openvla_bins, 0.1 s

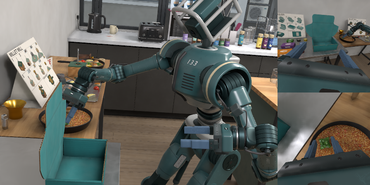R -315 107 1274, -44 89 -14, -75 -28 61, 46. L 135 123 858, -97 1 23, 23 -17 96, 110. Base. Camera 621, 8 -94 -34

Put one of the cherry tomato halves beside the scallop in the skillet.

130 115 135 129 133 129 107 128 128 128 128 128 128 255 128 128 128
